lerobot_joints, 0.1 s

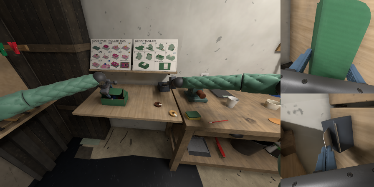R joints 106 58 -120 100 -154 39 -4, 969 -419 135, 90 -3 -44, -44 2 -90, 0. L joints 85 44 -83 107 60 -71 -38, 875 142 132, 56 -14 -82, -79 20 -57, 75. Torso joints 638. Base. Head -8 31. Camera 153 -15 540, 84 -12 -52, -14 -99 0
{"right_j1.pos": 106.0, "right_j2.pos": 58.1, "right_j3.pos": -119.5, "right_j4.pos": 100.2, "right_j5.pos": -154.5, "right_j6.pos": 39.1, "right_j7.pos": -4.2, "right_grip.pos": 0, "left_j1.pos": 84.6, "left_j2.pos": 44.4, "left_j3.pos": -82.8, "left_j4.pos": 106.8, "left_j5.pos": 60.0, "left_j6.pos": -71.0, "left_j7.pos": -38.2, "left_grip.pos": 68, "t1.pos": 638.4, "forward.pos": 0.0, "left.pos": 0.0, "turn_left.pos": 0.0, "pan.pos": -8.1, "tilt.pos": 30.9}

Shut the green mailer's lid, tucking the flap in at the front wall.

{"right_j1.pos": 106.3, "right_j2.pos": 58.1, "right_j3.pos": -119.6, "right_j4.pos": 100.3, "right_j5.pos": -154.3, "right_j6.pos": 39.2, "right_j7.pos": -4.4, "right_grip.pos": 1, "left_j1.pos": 87.2, "left_j2.pos": 43.0, "left_j3.pos": -83.8, "left_j4.pos": 104.1, "left_j5.pos": 67.3, "left_j6.pos": -75.3, "left_j7.pos": -41.1, "left_grip.pos": 72, "t1.pos": 636.3, "forward.pos": 0.0, "left.pos": 0.0, "turn_left.pos": 0.0, "pan.pos": -7.9, "tilt.pos": 31.0}
